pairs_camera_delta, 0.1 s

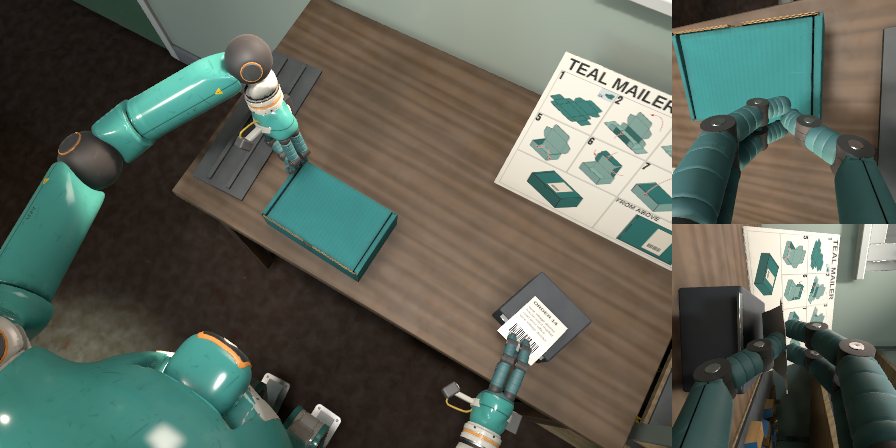R 302 205 877, 45 -83 32, -5 -38 -92, 0, tips 0 -6 145, 12 7 146, -12 6 146. L -83 -115 975, 21 57 79, -71 -47 53, 0, tips 0 6 145, 12 -3 146, -12 -3 146. Base. Camera 1042, -8 -31 -95

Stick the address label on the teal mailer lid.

R: position x=-20 y=+1 z=-17 rotation rx=+0.3 ry=-0.1 rz=-0.3 thumb thumb_x=+0 thumb_y=+9 thumb_z=-4 index index_x=+0 index_y=-7 index_z=-3 middle middle_x=+0 middle_y=-6 middle_z=-3 | L: position x=+0 y=+0 z=+0 rotation rx=+0.1 ry=+0.0 rz=+0.0 thumb thumb_x=+0 thumb_y=-1 thumb_z=+0 index index_x=+0 index_y=+1 index_z=-1 middle middle_x=+0 middle_y=+0 middle_z=+0
